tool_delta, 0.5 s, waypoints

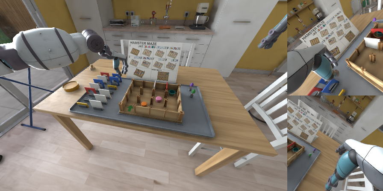R 449 107 344, 0 100 0, 21 0 98, 119, tips 21 -14 152, 30 130 154, 6 130 155. L -147 341 612, 4 100 2, -58 4 -81, 14, tips 22 -41 153, 30 -75 154, 6 -75 154. Base. Head 12 42. Camera 474, 0 67 74, 100 0 0

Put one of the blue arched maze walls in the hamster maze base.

R500501500 L430520510500497459501t500499500i500500500m500500500 B500500500
